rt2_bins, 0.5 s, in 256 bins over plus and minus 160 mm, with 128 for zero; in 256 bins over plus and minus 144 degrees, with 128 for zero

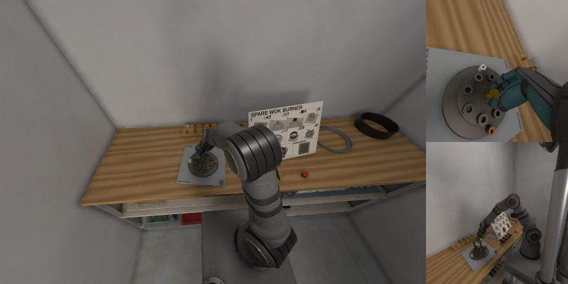R 444 177 64, -18 -12 -98, 81 55 -22, 18, tips 13 24 104, 20 55 105, 5 54 105. Base. Camera 17 154 694, 65 -5 -76, -7 -100 0

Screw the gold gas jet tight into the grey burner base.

0 129 127 128 128 128 75 245 128 128 128 128 128 128 128 128 128 128 128 128
